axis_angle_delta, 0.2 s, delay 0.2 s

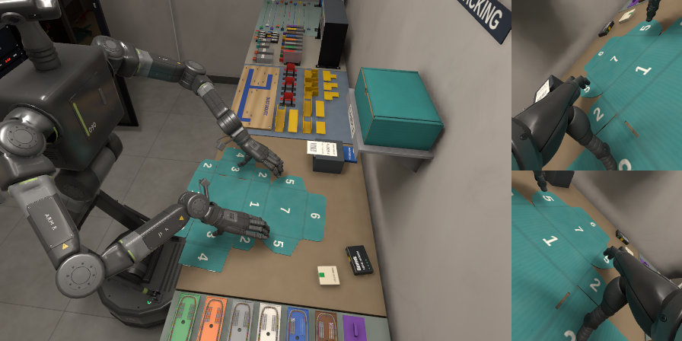R 517 -142 872, 14 2 -99, 98 17 14, 96, tips 15 -36 106, 21 130 107, 4 130 108, -13 131 104, -31 124 85. L 539 136 873, 13 -5 -99, -93 33 -14, 96, tips 15 36 106, 21 -130 107, 4 -131 108, -13 -131 105, -31 -125 83. Base. Camera 614 -671 1733, -7 69 -72, 99 13 2

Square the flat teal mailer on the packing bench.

right position: -0.3 0.2 -1.6; rotation: -0.12 -0.63 0.77 0.7; thumb: 0.0 0.0 0.0; index: 0.0 0.1 0.0; middle: 0.0 0.0 0.0; ring: 0.0 0.0 0.0; little: 0.0 0.0 -0.1
left position: -0.7 0.2 -1.5; rotation: 0.05 0.09 0.99 0.5; thumb: -0.1 0.0 0.0; middle: 0.0 0.1 0.1; ring: 0.0 0.0 0.0; little: 0.0 0.0 0.0
base: 0.0 0.0 0.0
